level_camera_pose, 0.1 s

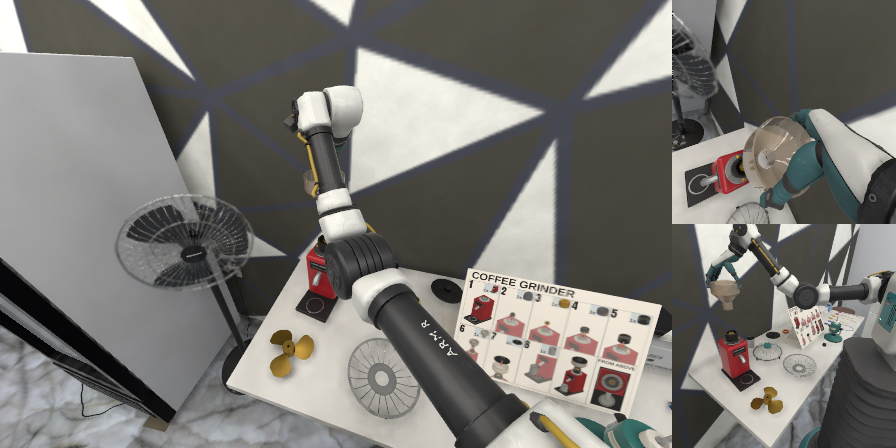R -35 258 595, 0 100 0, -32 0 95, 96, tips 15 -17 120, 21 111 120, 4 109 124, -12 104 122, -28 102 103. Base. Camera 725, 0 57 82, 100 0 0
R491564399500600500468500595096t500500500i500500500m500500500r500500500l500500500 B500500500

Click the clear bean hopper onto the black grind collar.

R491564398500600500468500595096t498508502i500488504m500491501r500498500l500501499
